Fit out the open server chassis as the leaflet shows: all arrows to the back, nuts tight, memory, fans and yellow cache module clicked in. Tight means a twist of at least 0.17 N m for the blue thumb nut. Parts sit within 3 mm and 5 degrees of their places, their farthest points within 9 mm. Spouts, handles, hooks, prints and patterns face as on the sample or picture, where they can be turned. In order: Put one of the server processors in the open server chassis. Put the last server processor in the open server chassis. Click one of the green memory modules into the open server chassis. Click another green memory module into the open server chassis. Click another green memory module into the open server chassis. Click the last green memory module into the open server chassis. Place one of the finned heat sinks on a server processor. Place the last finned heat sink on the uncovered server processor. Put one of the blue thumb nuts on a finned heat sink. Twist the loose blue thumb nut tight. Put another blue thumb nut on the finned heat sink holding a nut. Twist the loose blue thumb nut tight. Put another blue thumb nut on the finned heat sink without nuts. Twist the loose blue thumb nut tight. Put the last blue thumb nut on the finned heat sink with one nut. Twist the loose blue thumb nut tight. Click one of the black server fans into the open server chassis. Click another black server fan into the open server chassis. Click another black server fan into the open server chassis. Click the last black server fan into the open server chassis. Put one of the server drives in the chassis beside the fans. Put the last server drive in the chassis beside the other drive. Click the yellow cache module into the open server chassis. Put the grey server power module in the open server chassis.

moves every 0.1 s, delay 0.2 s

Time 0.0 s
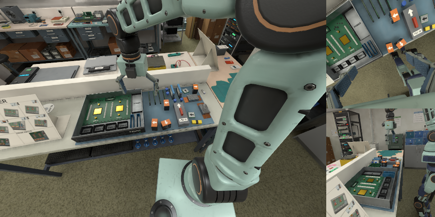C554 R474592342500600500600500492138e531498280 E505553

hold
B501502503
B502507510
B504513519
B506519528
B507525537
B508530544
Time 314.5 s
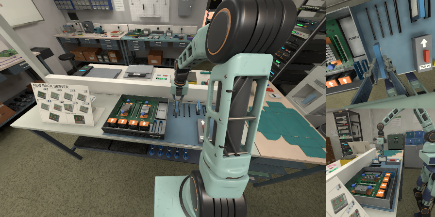C547 R522627373500600500599500487014e533509301 E499547

R452506480
R455510481
R461516483
R469519487
R478522491
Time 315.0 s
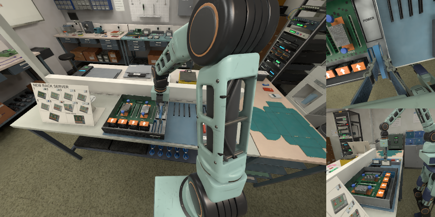C547 R496630363500600500599500487014e524508298 E499547

R487522494
R494517497
R499510500
R500504500
hold
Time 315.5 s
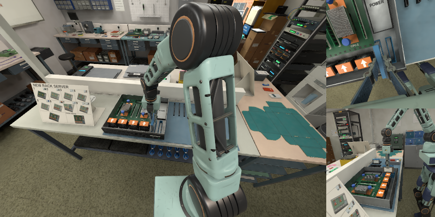C547 R486641358500600499599500487014e518511303 E499547

R500499500
hold
R500500500
R500504500
R501509500e501504507
R501513500e500506509
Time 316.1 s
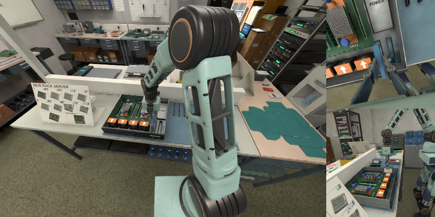C547 R486642358499600500599500487014e518512304 E499547

R500514501e498506508
R500515500e496507508
R500521500e495509510
R500525500e495510512
R500525500e495511513
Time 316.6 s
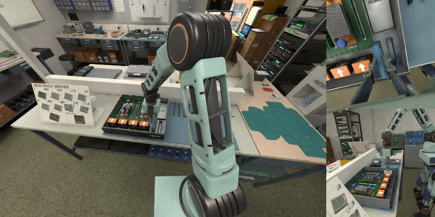C547 R485647359499600500599501487014e517514308 E499547

R500523499
R500519499
R500520500
hold
hold
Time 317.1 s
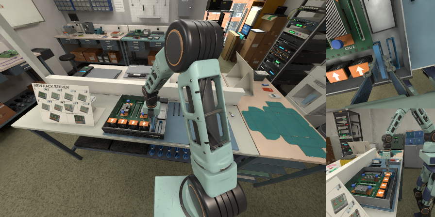C547 R485652360499600500599501487014e515517311 E499547

R500514499
R500509499
R500505499
R500502500500500500510
R500501500500500500508
hold
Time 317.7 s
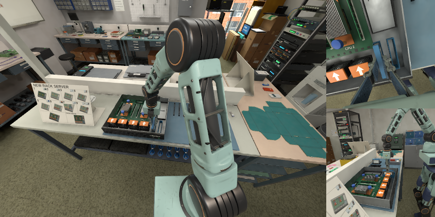C547 R486652359499600500599501487014e516516310 E499547

hold
R500499499
R500494499
R501487500
R503479502
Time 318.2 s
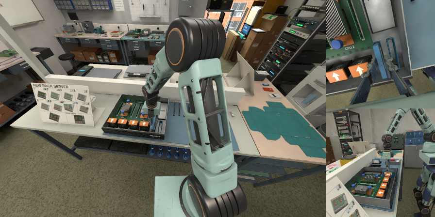C547 R486652358499600500599501487022e516516309 E499547

R508475505500500500508
R520478510
R533483516
R542489521
R547493525
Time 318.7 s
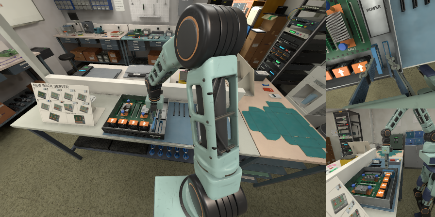C547 R492641361499600500599501487030e521511304 E499547

R548497525
R549498525
R549500524
R548500525500500499500
R548500525
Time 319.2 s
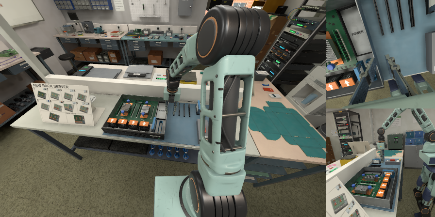C547 R518637374499600500599501487030e531512307 E499547

R548500524
R549501524
R548501525
R548501525500499500500
R548501524
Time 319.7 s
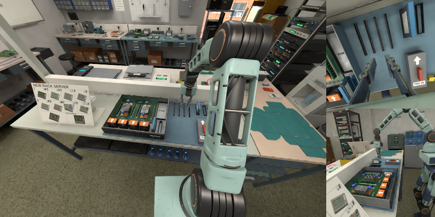C547 R544638387499600499599501487030e542518314 E499547

R546503523
R542504522501500499500
R535506518
R527508513
R517508509
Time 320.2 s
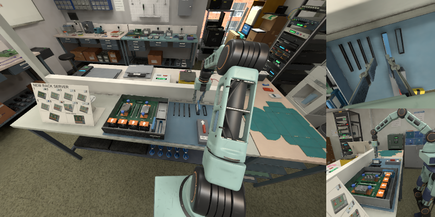C547 R569639400499600499599501488030e553529323 E499547

R508507505
R502504502
R500501500
hold
hold
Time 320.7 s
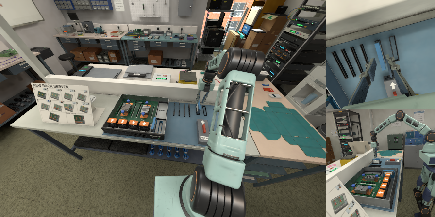C547 R575642403499600500599501488030e557534326 E499547

R500506500
R500513500
R500519500
R500521500
R500518500
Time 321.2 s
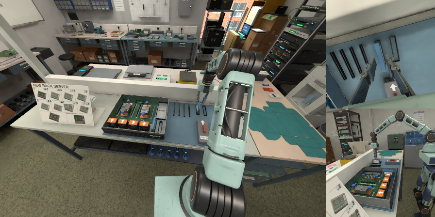C547 R575646403499600500599501488030e557535327 E499547

R500512500
R500506500
R500502500
hold
R500500500500501500470
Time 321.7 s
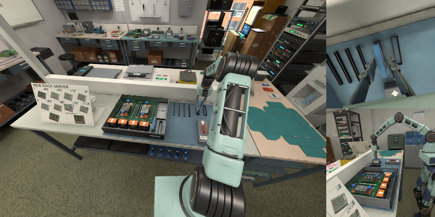C547 R575653403499600500599501488030e558539329 E499547

hold
R500500500500500500500
hold
hold
hold
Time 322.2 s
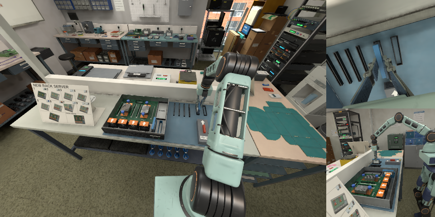C547 R575653403499600500599501487014e558539329 E499547

R500499500
R500493500
R499485499
R495474497
R490465494e497480486
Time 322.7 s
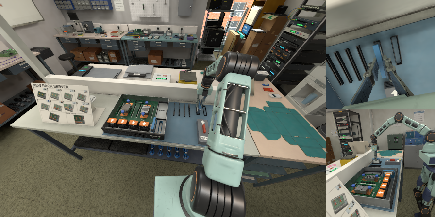C547 R575651403499600500599501487014e558538329 E499547

R484463491
R480468487
R471475483
R465479480
R459485476
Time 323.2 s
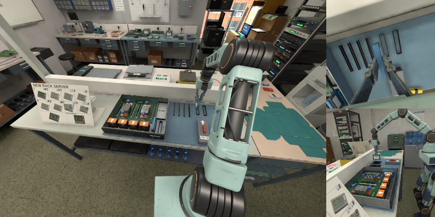C547 R567635398500600500599500487014e555527321 E499547

R456490473
R453495472
R452498472
R452500471
R452499471
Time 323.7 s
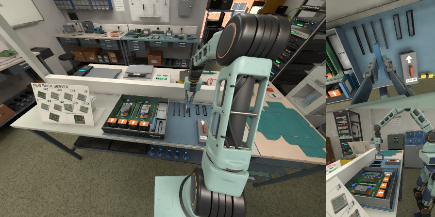C547 R544629385500600500599500487014e544515310 E499547

R451499471
R452500472
R452503471
R454506472
R457511474
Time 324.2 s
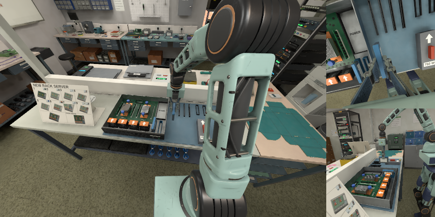C547 R517629369500600500599500487014e534508300 E499547

R463516479500501501500
R473520484
R483521490
R492518495
R498512498
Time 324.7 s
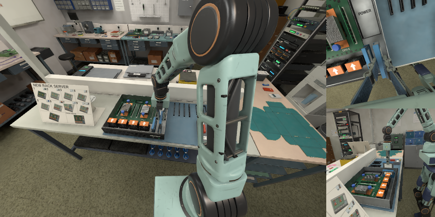C547 R498638358500600500599500486014e526508299 E499547

R500505499
hold
hold
R500504500
R500509500
R500513500
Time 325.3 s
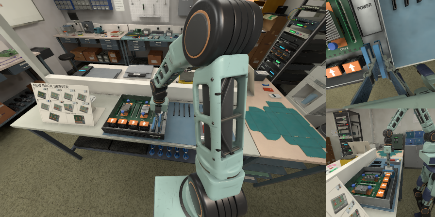C547 R497642357500600500599500486014e524510302 E499547

R500514500
R500515500
R500521500
R500526501
R500528501
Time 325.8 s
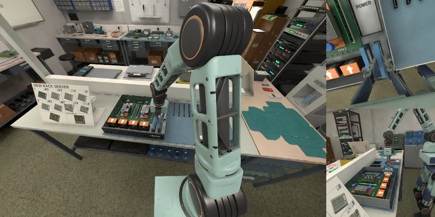C547 R496646358499600501599501486014e522511305 E499547

R501526501
R501523501
hold
R500519500
hold
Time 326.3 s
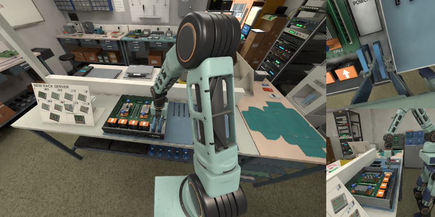C547 R496652358499600500599501486014e521514310 E499547

hold
R500513500
R500508500
R500504500
R500501500500500499510
R500501500500500500508
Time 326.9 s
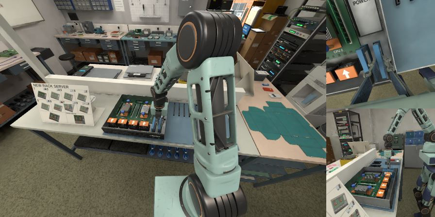C547 R496652357499600500599501486014e522514308 E499547

hold
hold
R500498500
R500494500
R500488500
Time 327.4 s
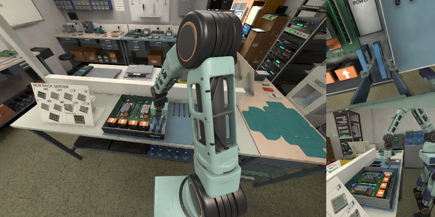C547 R497652357499600500599501486022e522514308 E499547

R500482500
R500478500
R500483500
R500489500
hold
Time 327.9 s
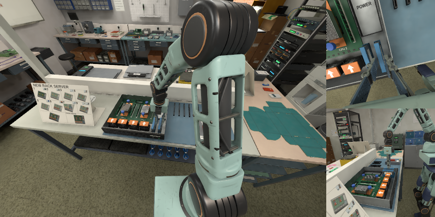C547 R497643357499600500599501486022e523510303 E499547

hold
R500500500
hold
B501501500
B508505500
B520513500
B532522500
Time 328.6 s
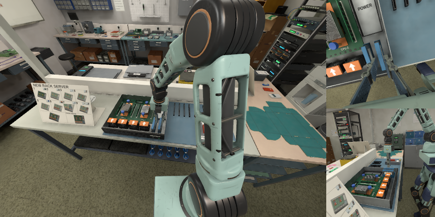C547 R497641357499600500599501486022e524509301 E499547

B539526500
B539526500
B532521500
B520513500
hold
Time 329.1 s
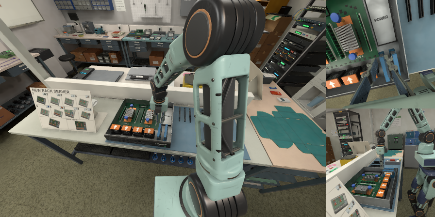C547 R497642357499600500599501486022e524509301 E499547

hold
hold
hold
hold
hold
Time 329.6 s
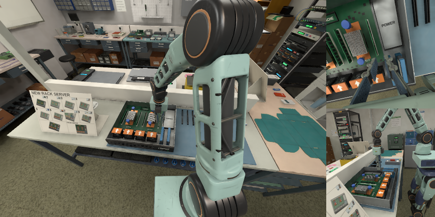C547 R497641357499600500599501486022e524509301 E499547

R505496498500500500540
R511493495500500500540
R524492489500501500540
R537494483500502500540
R545496479500502500536
